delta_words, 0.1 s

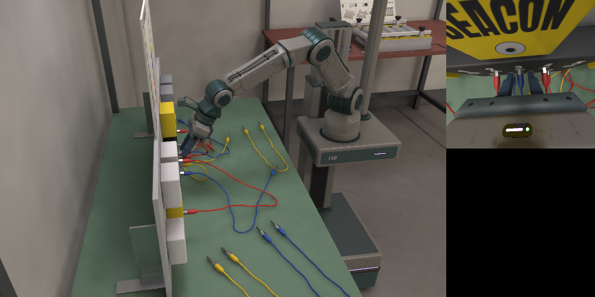R -143 671 1097, -53 84 -9, -14 1 99, 31. Base. Camera 821, -1 52 85, 100 2 0

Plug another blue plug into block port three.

R right 0 tipaway 0 open 6
